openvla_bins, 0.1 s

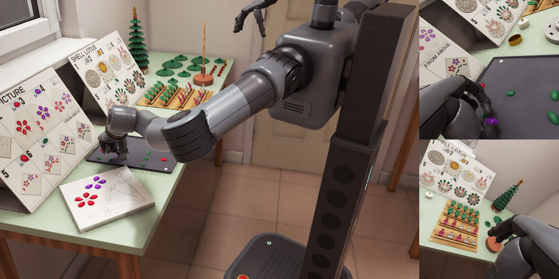R 159 -427 1454, -3 87 50, -83 -30 47, 96, tips 17 -13 122, 29 106 123, 6 107 125, -18 107 121. L -299 57 1204, 3 84 55, 68 39 -63, 5, tips 17 -30 108, 25 -57 109, 6 -45 65, -13 -42 58. Camera 1455, 3 -86 -50

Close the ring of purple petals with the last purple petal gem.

128 128 128 128 128 128 255 128 128 128 128 128 128 128 128 128 128 128 128 124 131 122 128 136 133 0 128 128 128 128 128 128 128 128 128 128 128 128
